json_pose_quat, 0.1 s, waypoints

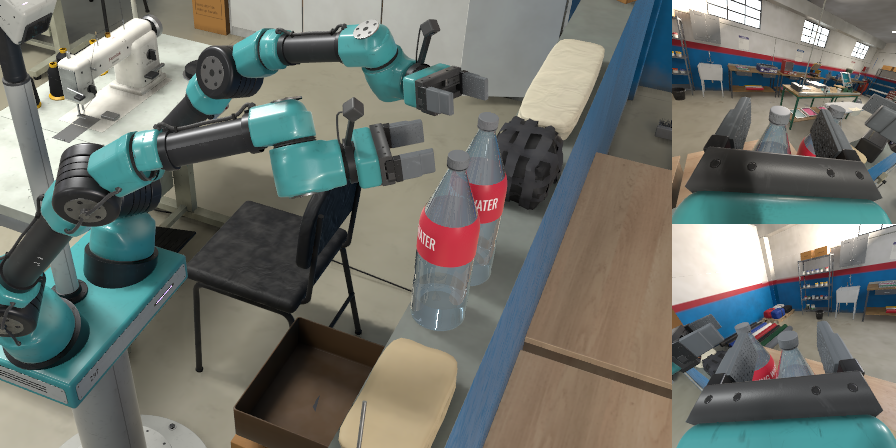R 819 -63 1510, 85 49 18, 49 -87 1, 75. L 835 128 1505, 87 -46 20, -47 -88 0, 75. Camera 1095 -1089 2185, -29 73 -62, 92 39 2
{"right": {"position": [0.819, -0.063, 1.510], "rotation": [0.191, -0.619, -0.169, -0.743], "gripper": 0.075}, "left": {"position": [0.835, 0.128, 1.505], "rotation": [0.188, 0.614, -0.151, 0.752], "gripper": 0.075}}

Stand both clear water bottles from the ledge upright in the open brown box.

{"right": {"position": [0.847, -0.052, 1.500], "rotation": [0.193, -0.617, -0.176, -0.742], "gripper": 0.068}, "left": {"position": [0.861, 0.117, 1.495], "rotation": [0.186, 0.627, -0.157, 0.740], "gripper": 0.068}}
